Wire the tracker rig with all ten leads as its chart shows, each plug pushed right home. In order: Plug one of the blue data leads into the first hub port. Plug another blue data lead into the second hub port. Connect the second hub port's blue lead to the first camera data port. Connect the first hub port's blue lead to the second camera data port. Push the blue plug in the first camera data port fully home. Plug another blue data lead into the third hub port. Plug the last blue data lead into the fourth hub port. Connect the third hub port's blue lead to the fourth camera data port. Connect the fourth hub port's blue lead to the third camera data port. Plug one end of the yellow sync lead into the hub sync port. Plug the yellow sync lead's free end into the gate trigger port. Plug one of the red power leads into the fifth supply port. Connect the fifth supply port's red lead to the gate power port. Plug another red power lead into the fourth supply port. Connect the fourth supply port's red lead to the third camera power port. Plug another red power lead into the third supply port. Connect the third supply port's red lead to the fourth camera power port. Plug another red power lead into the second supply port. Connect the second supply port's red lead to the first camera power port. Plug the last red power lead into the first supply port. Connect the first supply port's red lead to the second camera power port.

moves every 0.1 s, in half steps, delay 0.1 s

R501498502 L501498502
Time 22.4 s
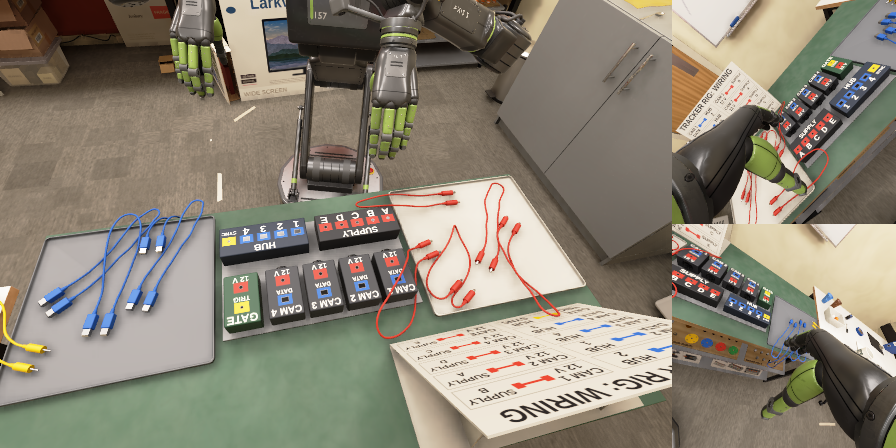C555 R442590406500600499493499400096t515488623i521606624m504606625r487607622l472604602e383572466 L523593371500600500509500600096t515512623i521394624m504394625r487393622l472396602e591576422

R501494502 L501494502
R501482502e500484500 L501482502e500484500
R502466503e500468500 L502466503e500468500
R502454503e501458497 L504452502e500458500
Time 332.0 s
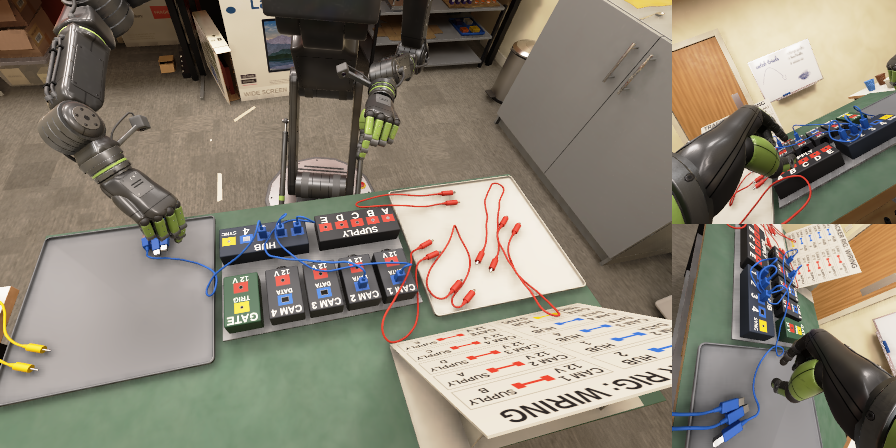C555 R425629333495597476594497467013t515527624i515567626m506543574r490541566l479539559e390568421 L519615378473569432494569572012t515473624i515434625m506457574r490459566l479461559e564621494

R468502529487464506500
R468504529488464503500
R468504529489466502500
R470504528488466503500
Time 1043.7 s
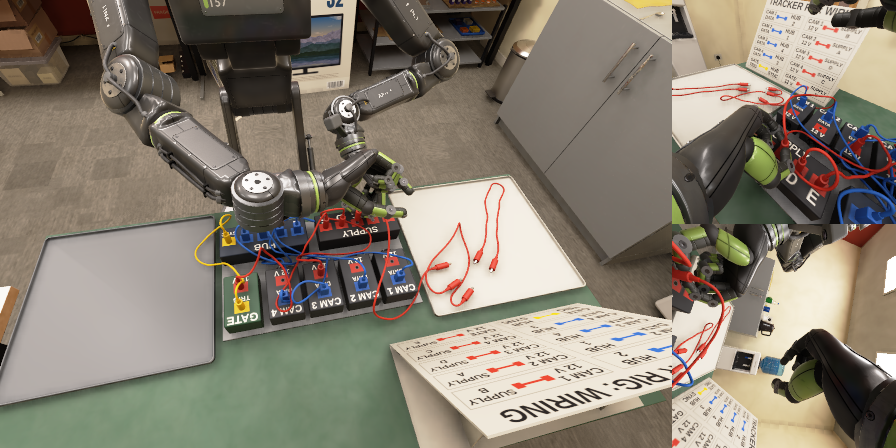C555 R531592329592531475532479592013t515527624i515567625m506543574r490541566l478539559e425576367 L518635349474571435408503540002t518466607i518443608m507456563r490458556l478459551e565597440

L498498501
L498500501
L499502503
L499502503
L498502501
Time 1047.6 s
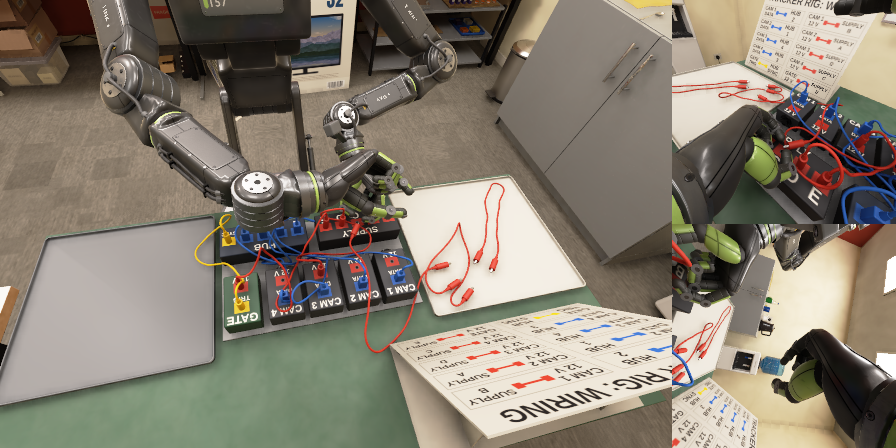C555 R531592329592531475532479592013t515527624i515567625m506543574r490541566l478539559e425576367 L518638349474572435408503540008t518470607i518438608m507455565r490458557l478459552e564598440

Lt500499500m500500506r500501503l500501503
Lm500500505r500500502
R494496501 L498496501t499505500i499496500r500500502l500500502
R485494498 L500492500
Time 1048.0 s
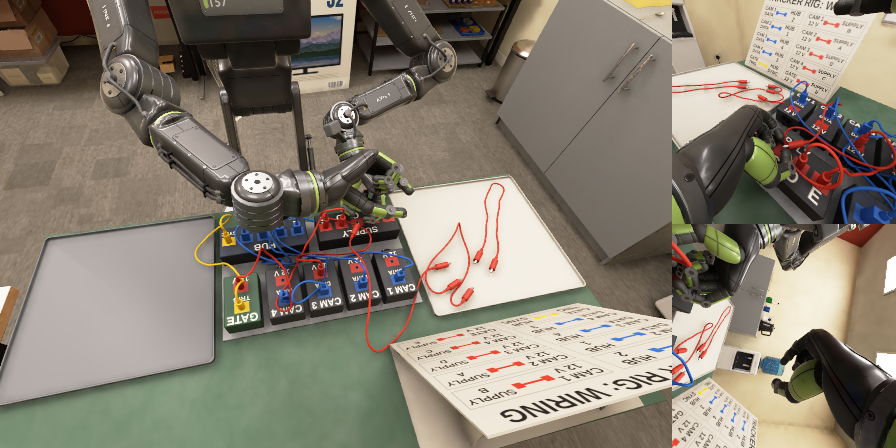C555 R531592329592531475532479592013t515527624i515567625m506543574r490541566l478539559e425576367 L518638349474572435408503540007t518468607i518437608m507456572r490459562l478460556e564598440

R471490492e478494490 L503488498502498499500t500504500r500500502
R450484484e460492485 L505484492509496495500r500500502l500500502
R431478477 L506482487515494493500r500500502
R420476474 L510484482523490491500r500500502
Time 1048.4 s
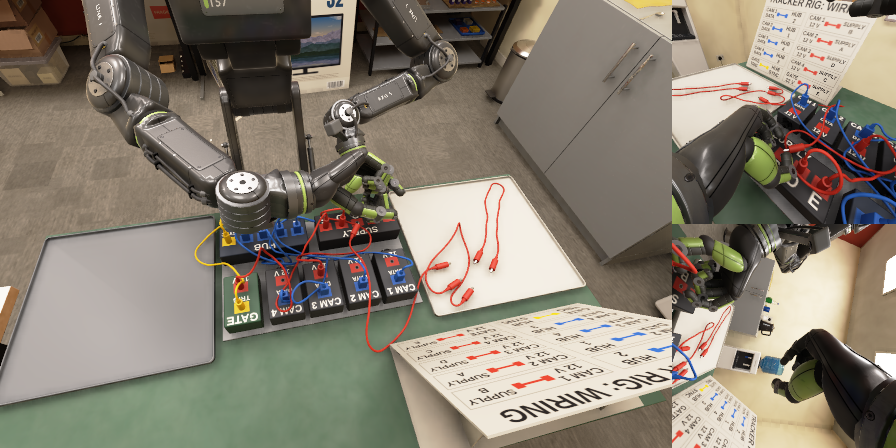C555 R525591327592531475532479592013t515527624i515567625m506543574r490541566l478539559e419575364 L519636348476574437408503538013t517473607i517433608m507457574r490460564l478460558e564598438

R418474473 L512486478529486489500e481492443
R417474472 L512488478533484489500l501501501
R418474471 L511490479534486491500
R422476473 L507492481534486493500
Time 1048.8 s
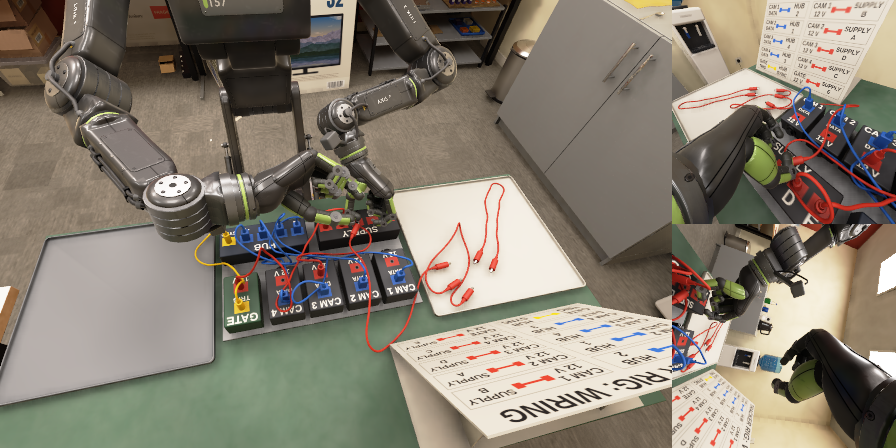C555 R508586320592531475532479592013t515527624i515567625m506543574r490541566l478539559e406575362 L522634344487587452405503530013t517473607i517433608m507457574r490460566l478460559e560596427

R429476476e471498499 L503492486534486493500
R445482483 L491494494534486493500
R463490490 L480496498534488493500
R482494497 L473498502535488495500e459474438
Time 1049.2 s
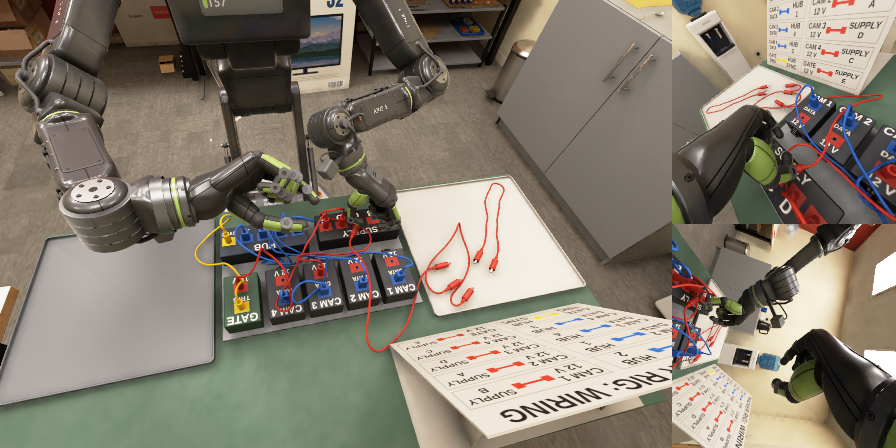C555 R492581314592531475532479592013t515527624i515567625m506543574r490541566l478539559e397574361 L522633342496597477402501520013t517473607i517433608m507457574r490460566l479461560e549595412

L472500503535488495500e477434425
L476502503530490495500e483420426
L482504504527490498500e477438444
L486506504519492500500e479466466
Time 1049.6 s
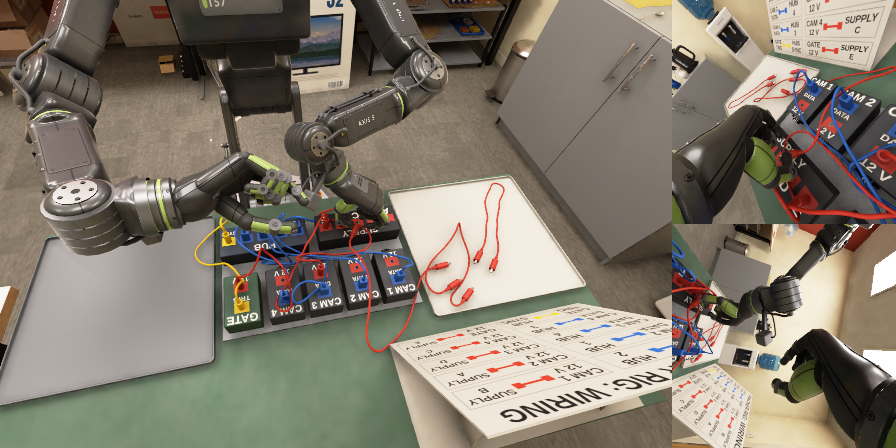C555 R490581313592531475532479592013t515527624i515567625m506543574r490541566l478539559e397574361 L517634343501600499401501513013t517473607i517433608m507457574r490460566l479461560e546584401

R499496503 L493506504509496499500e487484482
hold
L499500503
hold
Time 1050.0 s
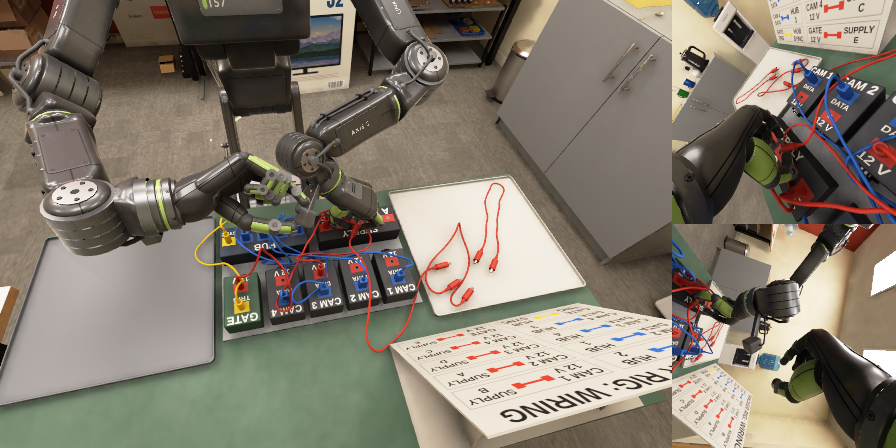C555 R491581313592531475532479592013t515527624i515567625m506543574r490541566l478539559e397574361 L516636344501600508400500509013t517473607i517433608m507457574r490460566l479461560e543579396

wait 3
L501498502
hold
L502498503
hold
Lt499500500
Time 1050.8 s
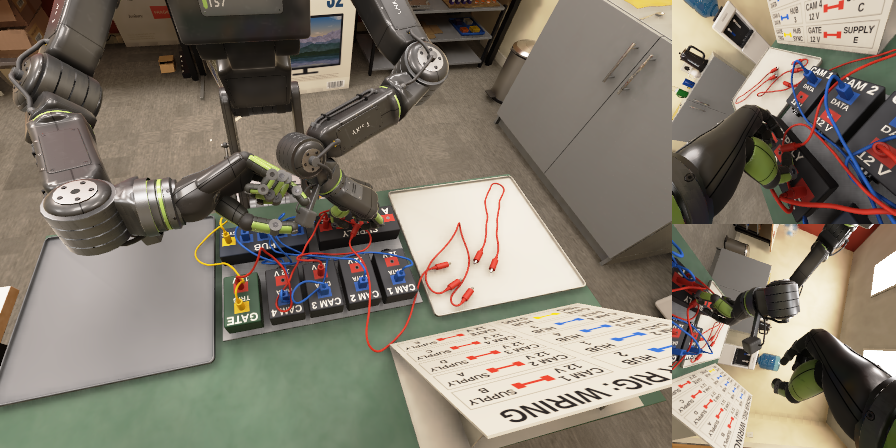C555 R491581313592531475532478592013t515527624i515567625m506543574r490541566l478539559e397574361 L516636344501600508400500509013t517473607i517433608m507457574r490460566l479461560e543579396

hold
L499500503t500498500i500501500
L499504503e498494497
L499508503e499490494
L500512504e500492496
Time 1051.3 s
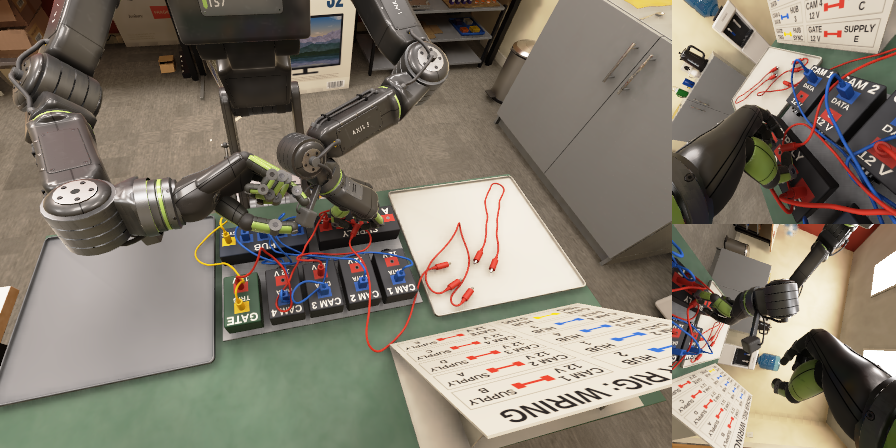C555 R491581313592531475532479592013t515527624i515567625m506543574r490541566l478539559e397574361 L516636344501600508400500509012t517472607i517434608m507457574r490460566l479461560e543579396

L500516504e498496497
L500516504e498496497
L500514504t500499499e498496497
L502512503e498496497
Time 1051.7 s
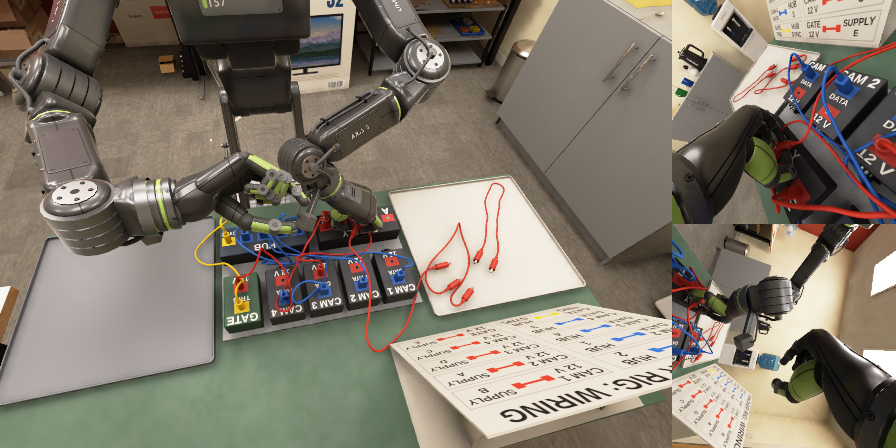C555 R491581313592531475532478592013t515527624i515567625m506543574r490541566l478539559e397574361 L516640344501600508400500509012t517472607i517434608m507457574r490460566l479461560e543577395

L501508502e498496497
L501504502
L499504503
hold
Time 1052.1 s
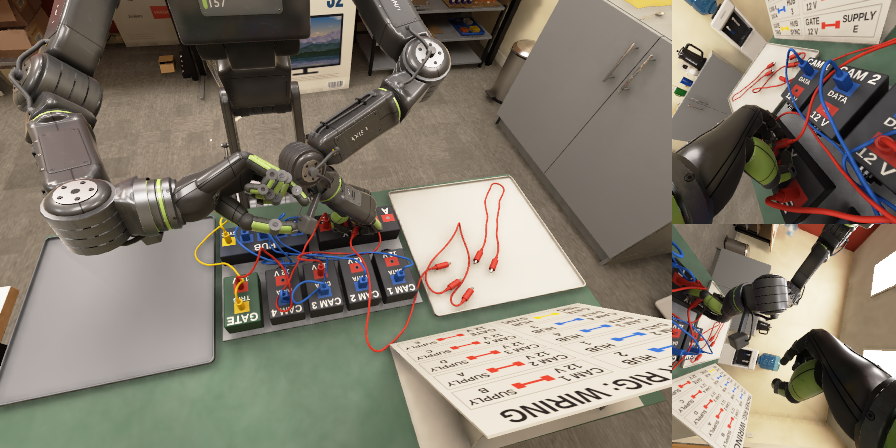C555 R490581313592531475532479592013t515527624i515567625m506543574r490541566l478539559e397574361 L516642344501600508400500509011t517471606i517435607m507457574r490460566l479461560e543577395

Lt500500501
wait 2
L499502503t500495500i500504501
L499500503
Li500505501
Li501505500
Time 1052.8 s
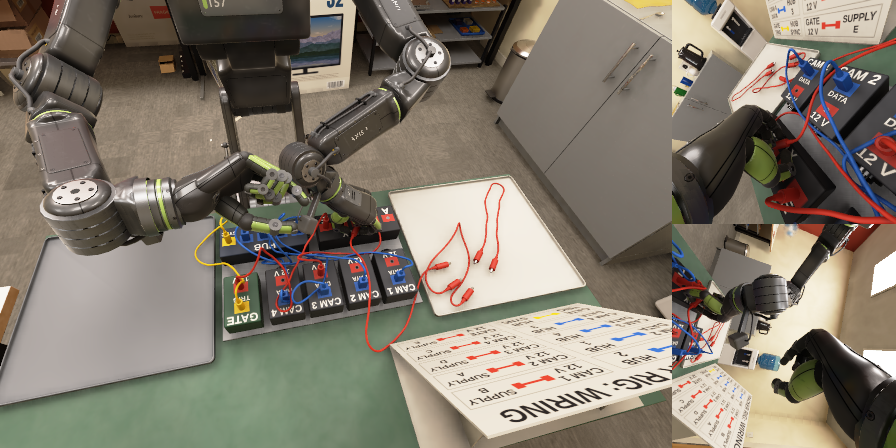C555 R491581313592531475532479592013t515527624i515567625m506543574r490541566l478539559e397574361 L516642344501600508400500509006t517468606i518437608m507457574r490460566l479461560e543577395

Li501505500
Lt500502500i500501500
Lt500499499i500503499m500500499r500500499l500500499
Lt501496498i501505498m500500497r500500497l500500497
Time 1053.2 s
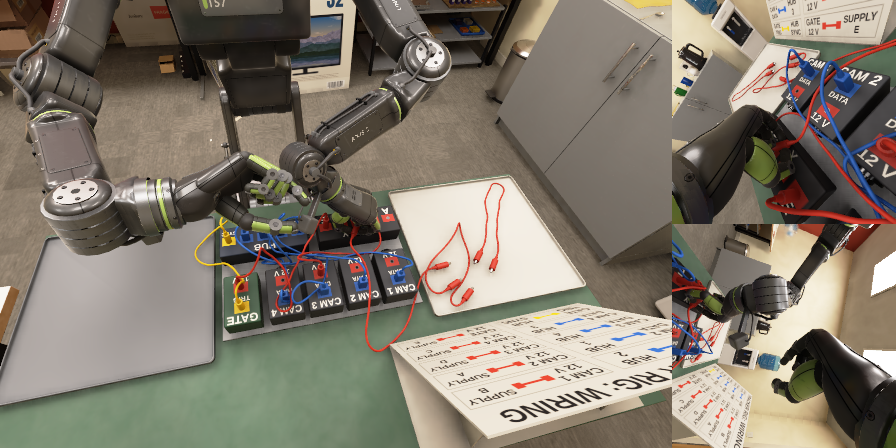C555 R491581313592531475532479592013t515527624i515567625m506543574r490541566l478539559e397574361 L516642344501600508400501509004t517468607i518440608m507457574r490460566l479461560e543577395

Ll501500497
Li501505498m500500497r500500497
Lt500496498i500505498m500500497r500500497l501499497
L499498503t500495498m500500497
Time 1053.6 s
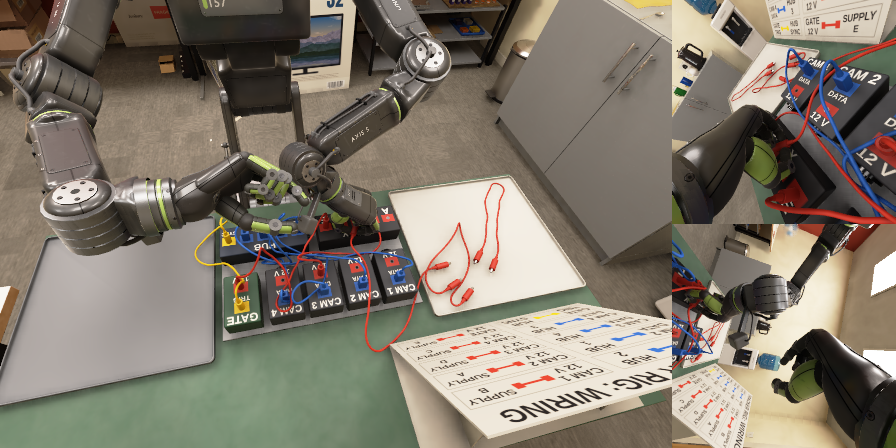C555 R491581313592531475532478592013t515527624i515567625m506543574r490541566l478539559e397574361 L516642344501600508400500509002t518467606i519442607m507457571r490460563l479461557e543577395

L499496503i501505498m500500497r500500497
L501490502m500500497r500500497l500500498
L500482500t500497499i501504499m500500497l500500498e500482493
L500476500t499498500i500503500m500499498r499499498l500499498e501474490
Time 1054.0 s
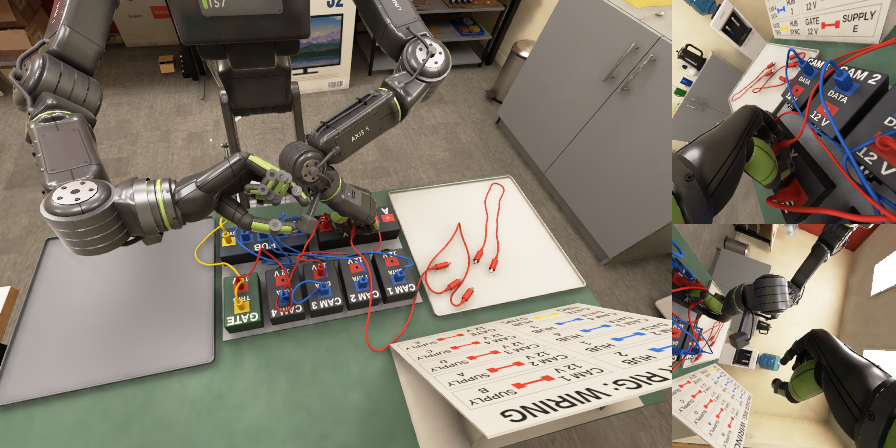C555 R491581313592531475532478592013t515527624i515567625m506543574r490541566l478539559e397574361 L516641344501600508400500509001t518466606i519442607m507457567r491460560l479460554e544576395

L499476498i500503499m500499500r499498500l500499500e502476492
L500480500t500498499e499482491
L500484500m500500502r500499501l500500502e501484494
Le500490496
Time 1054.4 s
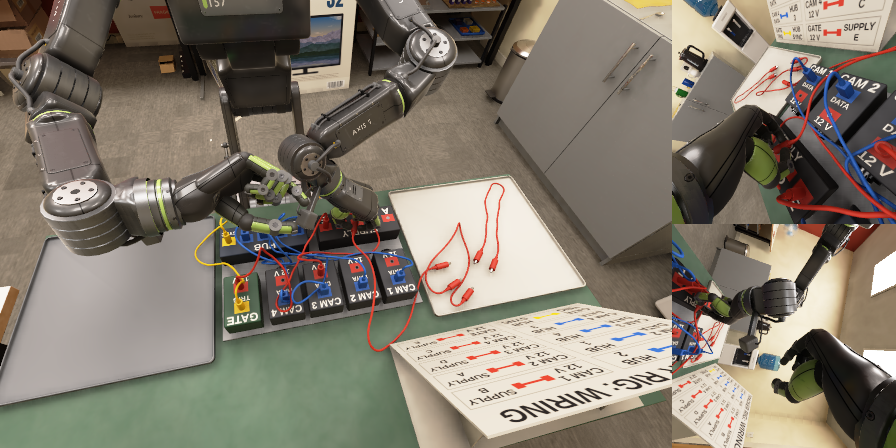C555 R491581313592531475532478592013t515527624i515567625m506543574r490541566l478539559e397574361 L516637344501600508400500509002t517466606i518443608m507456566r490458559l479459553e544571393

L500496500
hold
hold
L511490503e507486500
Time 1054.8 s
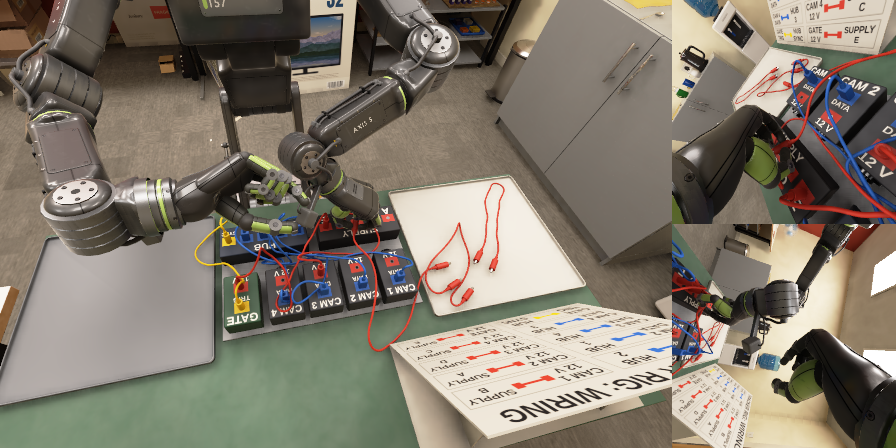C555 R491581313592531475532478592013t515527624i515567625m506543574r490541566l478539559e397574361 L516636344501600508400500509002t518466606i518443608m507456567r490458559l478459554e544570393

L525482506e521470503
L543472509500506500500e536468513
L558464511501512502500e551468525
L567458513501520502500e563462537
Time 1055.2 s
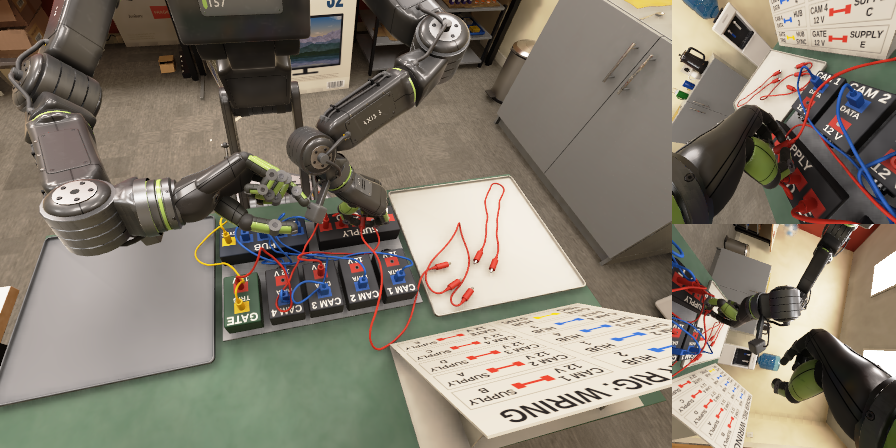C555 R490581313592531475532478592013t515527624i515567625m506543574r490541566l478539559e397574361 L521633344501600508401500511002t518466606i518443608m507456567r490458559l478459554e549565394

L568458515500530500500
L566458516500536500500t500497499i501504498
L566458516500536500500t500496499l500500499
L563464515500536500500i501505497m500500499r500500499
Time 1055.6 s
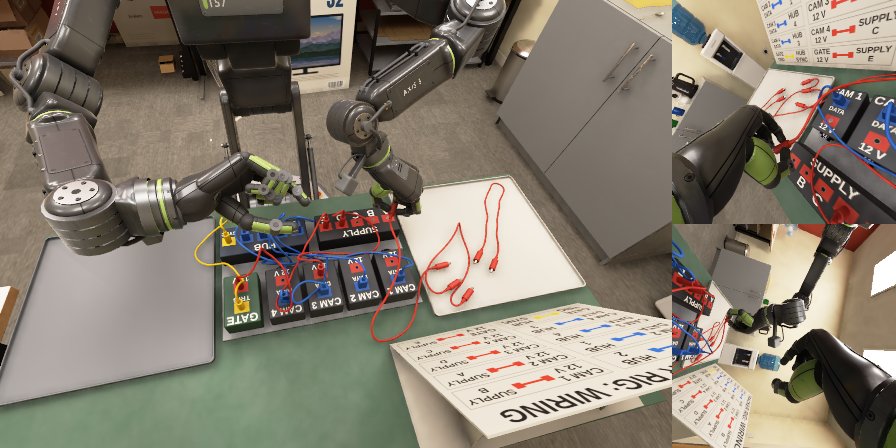C555 R491581313592531475532478592013t515527624i515567625m506543574r490541566l478539559e397574361 L536624347502600508405500531002t518466606i518443608m507456567r490458559l478459554e564557404

L560472510500538500500t500495498m500500498r500499498l500500498
L555480509499538498500t500494498i501506497m500500497r500499498l500499498
L551486506499536498500r500499498
L548490506500536500500m500499498
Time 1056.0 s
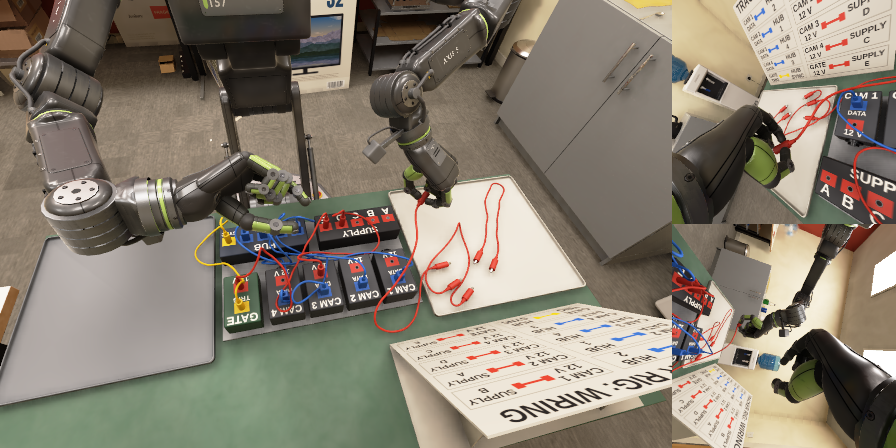C555 R491581313592531475532479592013t515527624i515567625m506543574r490541566l478539559e397574361 L550618349505600507418500557001t518466606i518443608m507456565r490457558l478459552e575552419

L550492504500538500500r500500499l501500499
L548494506500538500500t500496498m500499499
L547500508500536500500t500495498
L549516514500536500500
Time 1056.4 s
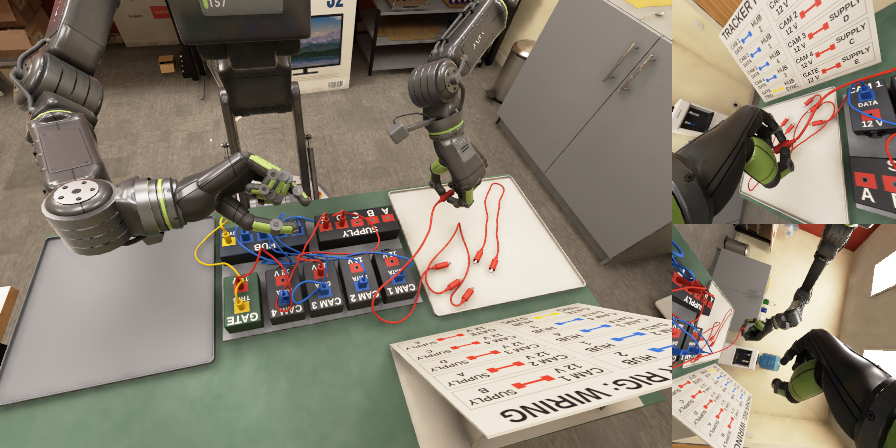C555 R491581313592531475532479592013t515527624i515567625m506543574r490541566l478539559e397574361 L563617350507600506440500580002t518465606i518442609m507455563r490457556l478458551e582550435

L549536522500538500500
L547554527500538500500
L549564531497536499500
L548568532498536501500
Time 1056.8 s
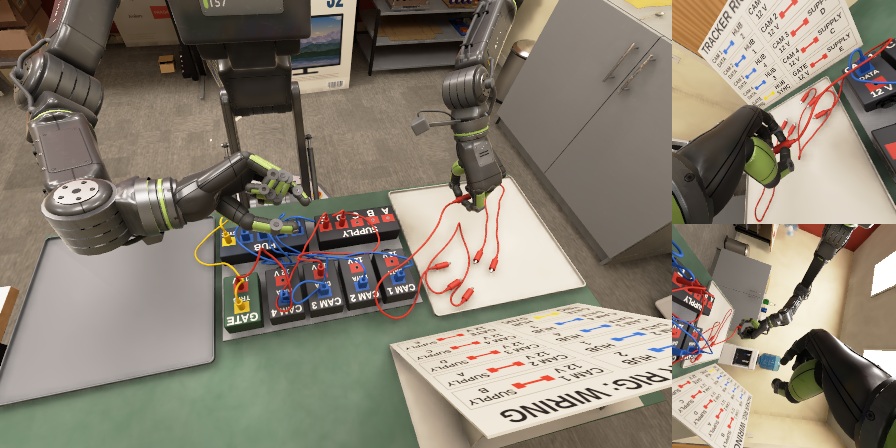C555 R491581313592531475532479592013t515527624i515567625m506543574r490541566l478539559e397574361 L574627355508600504465499594002t518465606i518442609m507455563r490457556l478458551e584552446

L547566530500536500500
L540562527500528500500
L531558523499518498500e499506498
L519552519499510498500
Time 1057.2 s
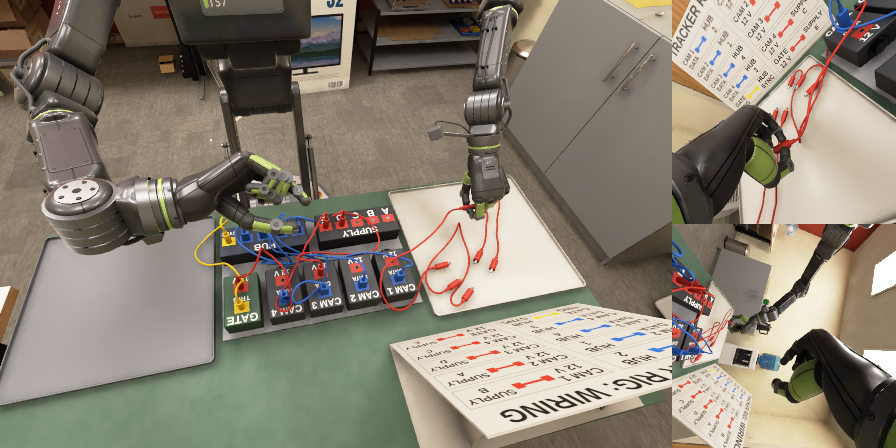C555 R491581313592531475532479592013t515527624i515567625m506543574r490541566l478539559e397574361 L583640360508600502486499599002t518465606i518442609m507455563r490457556l478458551e585554450

L511544514t501496498
L506536510t501498499i501504498
L503526505t500498499m500501502r500500502l500501502
L499514503m500501503r500501502
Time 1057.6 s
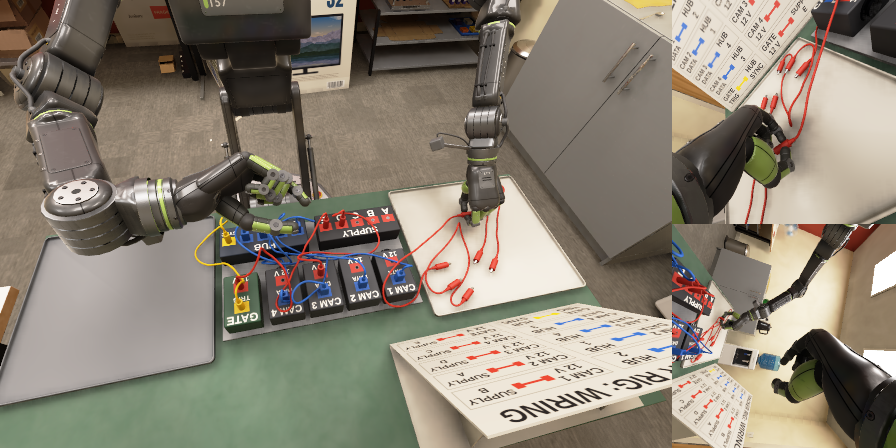C555 R491581313592531475532479592013t515527624i515567625m506543574r490541566l478539559e397574361 L586651363509600501490500600002t519465606i519443608m507455563r490457556l478458551e584557447

L498508504i500503498m500501503r500501503l500501503
Lm500500502
L497502502500500500500i500504498
Lt500496498r500500499l501500499
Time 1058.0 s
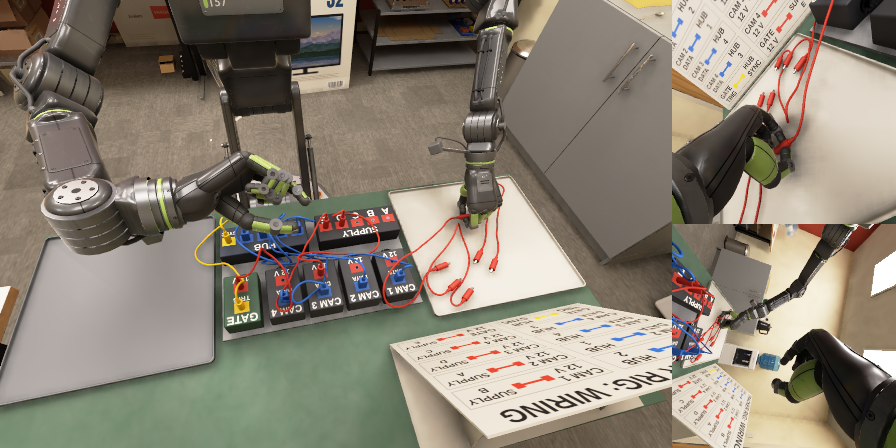C555 R491581313592531475532479592013t515527624i515567625m506543574r490541566l478539559e397574361 L586653363509600501490500599001t518466606i518443608m507456566r490458559l478460554e584558447

Li501505498m500500499l501499498
Li501504499l500499499
L498500504t500499500i500501500l500500501
L498498504501500497500t500501500i500499500m500500501r500500501
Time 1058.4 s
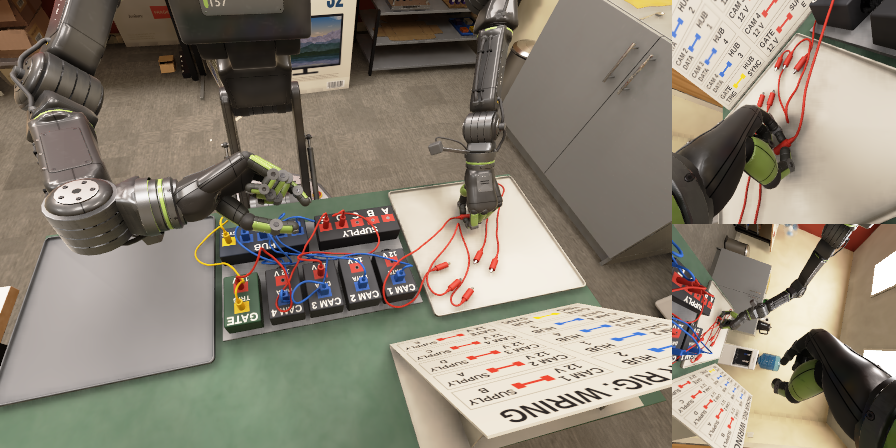C555 R491581313592531475532479592013t515527624i515567625m506543574r490541566l478539559e397574361 L586653363509600500490500599001t518466606i519443608m507456566r490458558l479459553e584558447

L498498504503500486500t500504501i499497500l500501501
L497498502504498472500
L496496500502498466500t500502500
L496494500502498466500t500499500i500499500
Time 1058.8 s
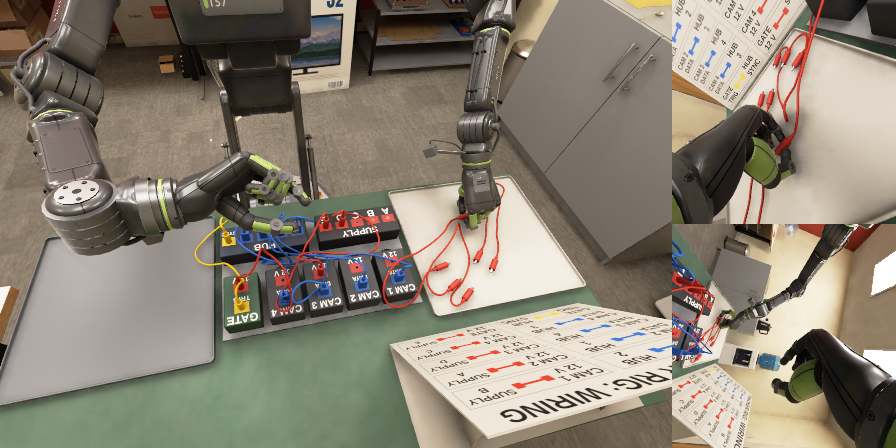C555 R491581313592531475532479592013t515527624i515567625m506543574r490541566l478539559e397574361 L587653363519598503489499599006t518469606i518441608m507456567r490458559l478460554e584559447

L497496499504498465500
L496496500504498465500i500498500m500501503r500500502l500500502
L496496500504498465500m500501505r500502503l501501503
L497498502505498466500m499500505r500502504l501502503
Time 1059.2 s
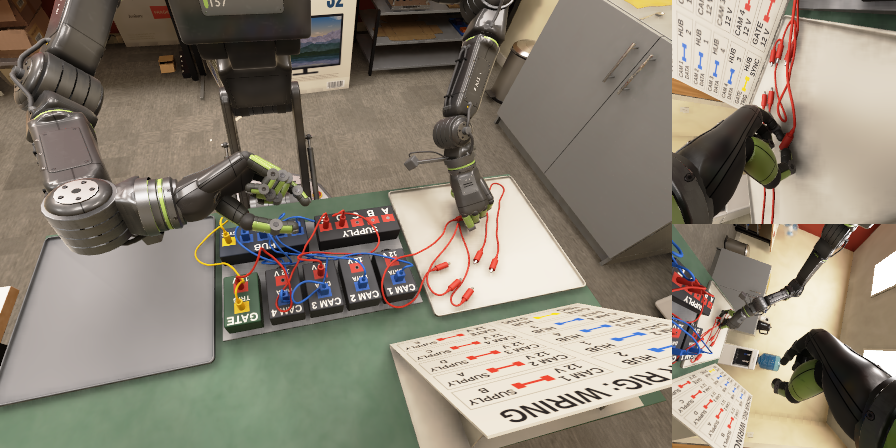C555 R491581313592531475532479592013t515527624i515567625m506543574r490541566l478539559e397574361 L587652363544590505488500599005t518468606i518439608m507456567r490458560l478460554e583563444

L497498502505498466500t499500500m499500504l501501503e488516465
L496498500504498465500m500500503r500500502
L497496499504498465500m500500502r500500502
L497496502504496469500l500499501
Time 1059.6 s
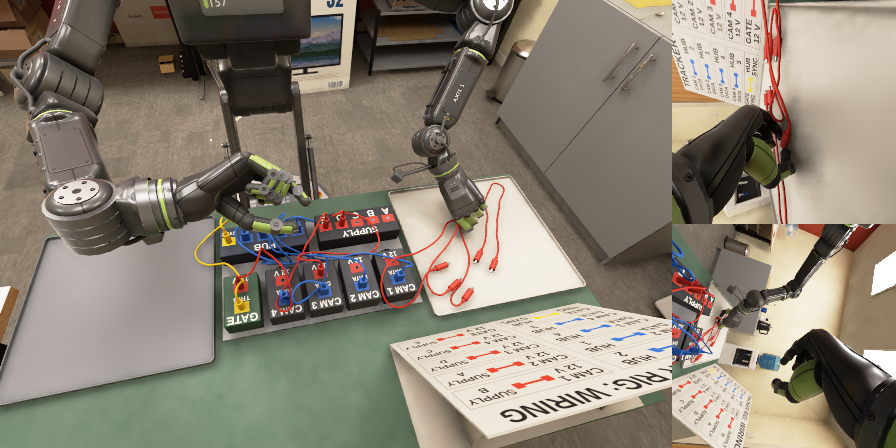C555 R491581313592531475532479592013t515527624i515567625m506543574r490541566l478539559e397574361 L588652363565575509486500599006t518468606i518438608m506457573r490460564l479461558e580566438

L497498502502498480500r500500502
Ll500500501
L499500503
L498498501
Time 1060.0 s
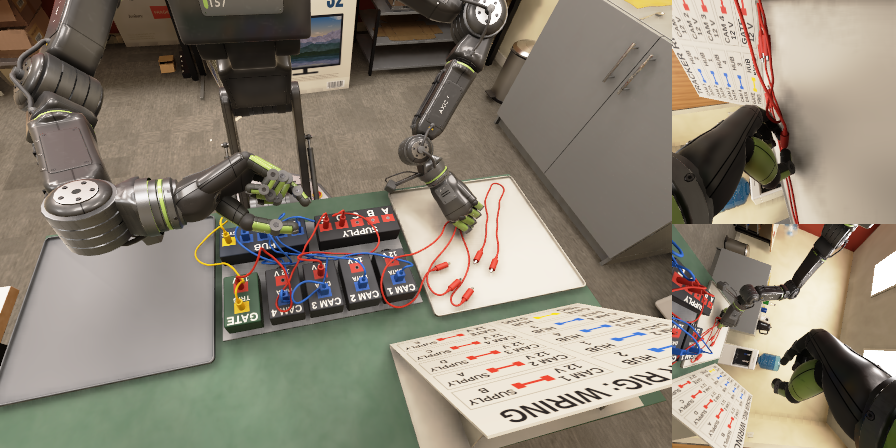C555 R491581313592531475532479592013t515527624i515567625m506543574r490541566l478539559e397574361 L588651363576564511485500599006t517468606i518438608m506457574r491460566l479461559e578570434

hold
hold
hold
hold
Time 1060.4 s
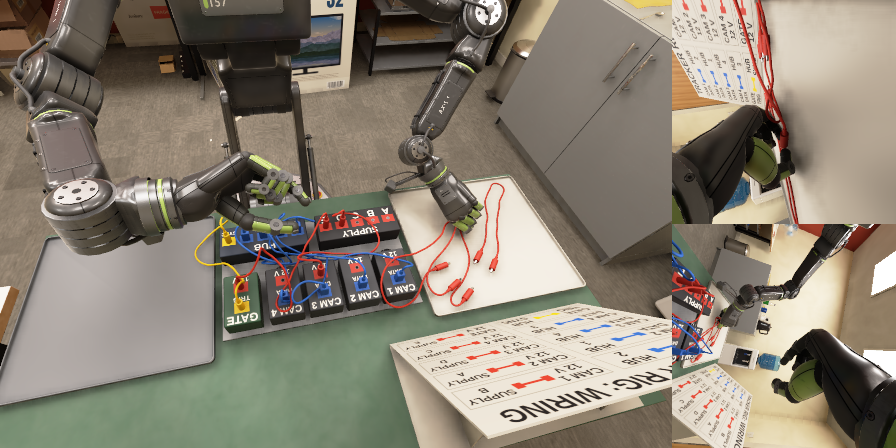C555 R491581313592531475532479592013t515527624i515567625m506543574r490541566l478539559e397574361 L588652363576564511485500599006t517468606i518438608m506457574r491460566l479461560e578570433

hold
L497496502
hold
L498496501
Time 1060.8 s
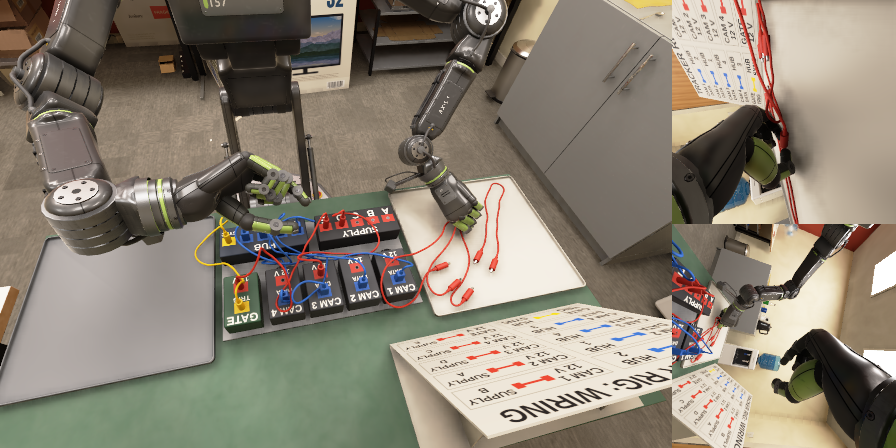C555 R491581313592531475532479592013t515527624i515567625m506543574r490541566l478539559e397574361 L588651363576564511485500599006t517468606i518438608m506457574r491460566l479461560e578570433

hold
hold
hold
hold
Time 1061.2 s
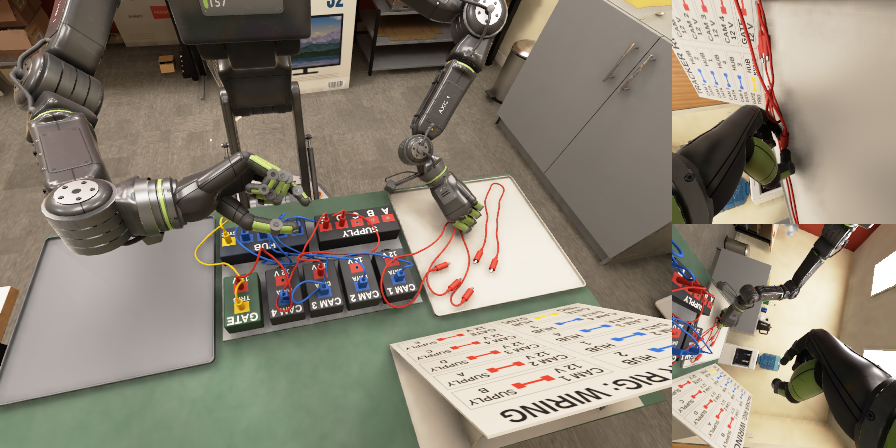C555 R491581313592531475532479592013t515527624i515567625m506543574r490541566l478539559e397574361 L588651363576564511485500599006t517468606i518438608m506457574r491460566l479461560e578570433

L496496500t500503500i499498500
hold
L492494498
L489496497
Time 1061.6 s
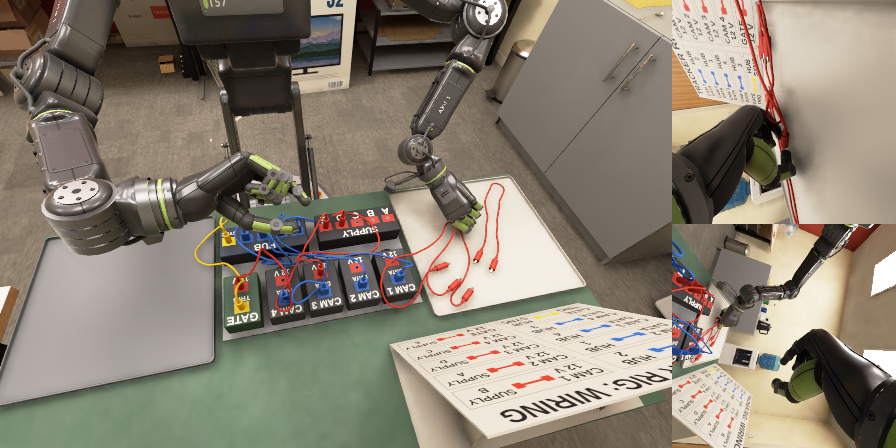C555 R491581313592531475532479592013t515527624i515567625m506543574r490541566l478539559e397574361 L588651363576564511485500599009t517470606i518436608m506456574r491460566l479461560e578570433

L486498497
L487500498
hold
L496500500
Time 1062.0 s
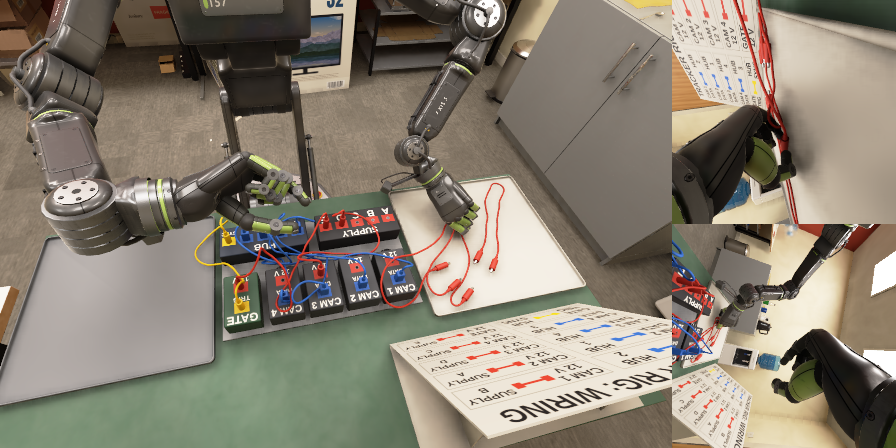C555 R491581313592531475532479592013t515527624i515567625m506543574r490541566l478539559e397574361 L585651362576564511485500599010t517471606i517436608m506456574r491460566l479461560e577571432

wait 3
L498498501
L497500502
hold
hold
Lt501495500i501506499
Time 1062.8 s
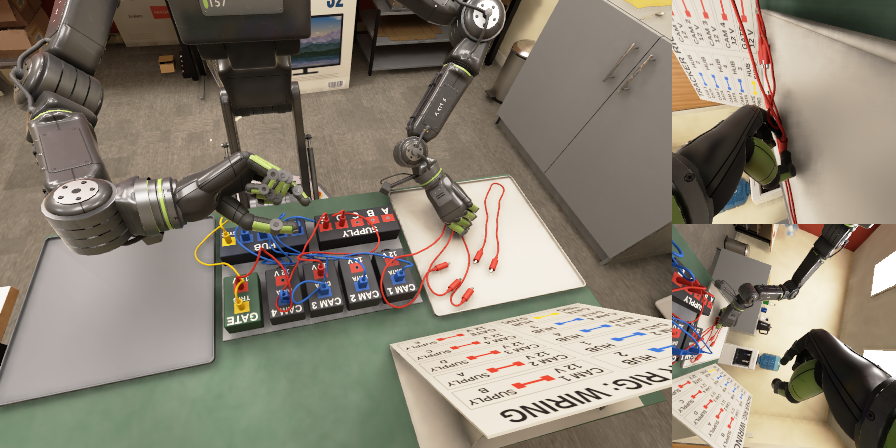C555 R491581313592531475532479592013t515527624i515567625m506543574r490541566l478539559e397574361 L585652362576564511485500599010t517471606i517435608m506456574r491460566l479461560e577571432

hold
hold
Li501505500
Li500505500
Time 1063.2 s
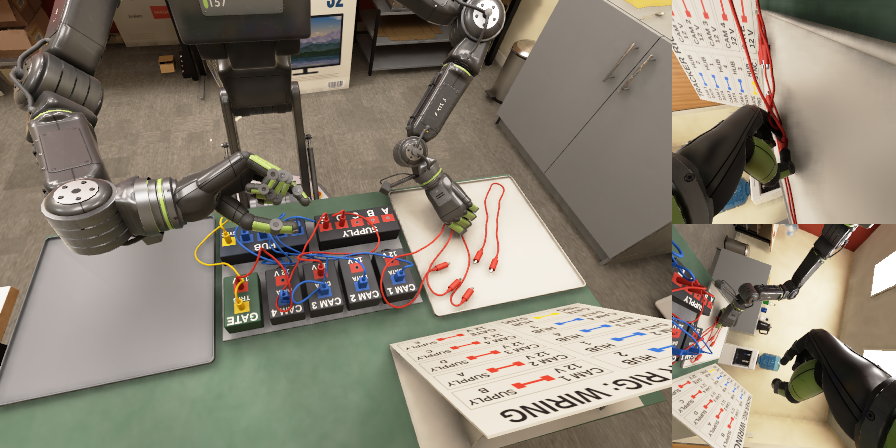C555 R491581313592531475532479592013t515527624i515567625m506543574r490541566l478539559e397574361 L585652362576564511485500599004t517467606i518440608m506456574r491460566l479461560e577571432

Lt500502500i500501500
Lt500499499i500504498m500500499r500499499l500500499
Lt501495498i501506497m500500497r500500497l500500497
Lt501495498l501500497
